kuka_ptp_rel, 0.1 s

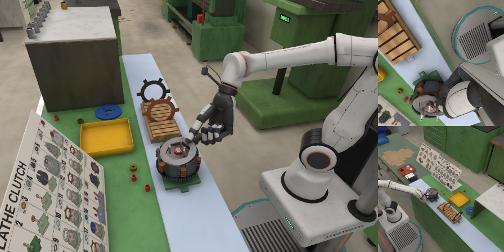R joints 42 -19 130 15 76 81, 476 -134 945, 85 40 -34, -36 -3 -93, 0, tips 21 57 176, 24 75 178, 9 64 89, -15 61 79, -31 59 72. Torso joints 338. Base. Camera 709 506 1498, -27 -77 -59, -95 30 4

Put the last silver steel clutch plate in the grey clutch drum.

PTP_REL {A1 -0.86, A2 0.24, A3 -0.72, A4 -1.83, A5 0.24, A6 1.77}
GRIP(0.6)
